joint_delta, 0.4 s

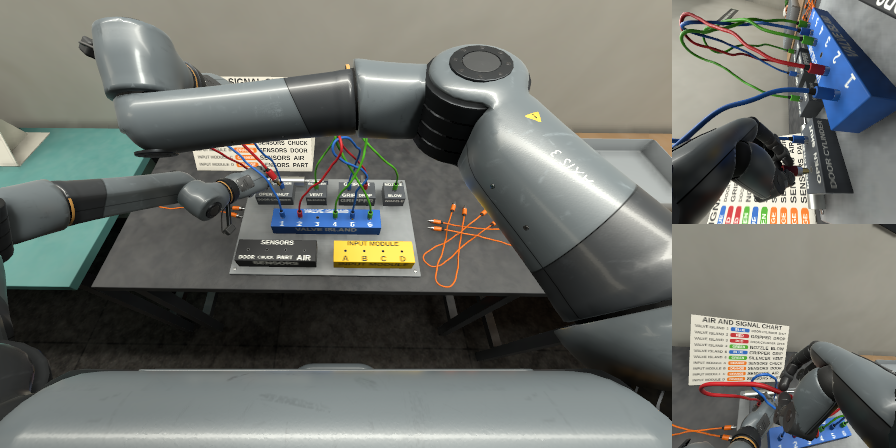R joints 96 7 -77 82 52 -92 131, 558 234 387, 18 30 -94, 86 -50 1, 0, tips 18 35 108, 24 52 109, 6 45 63, -14 43 56. L joints 56 63 -92 76 -105 -14 145, 655 229 106, 69 13 -71, -39 89 -22, 5, tips 16 -36 123, 24 -57 124, 6 -59 125, -13 -52 121. Torso joints 771. Base. Head 0 57. Camera 120 0 712, 54 0 -84, 0 -100 0

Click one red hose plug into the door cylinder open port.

R483494480492486519506500t501507496i499494496m500500500r500499501 L495461484449483479522495t507468485i498521490m500515492r499499500 T506 B500500500
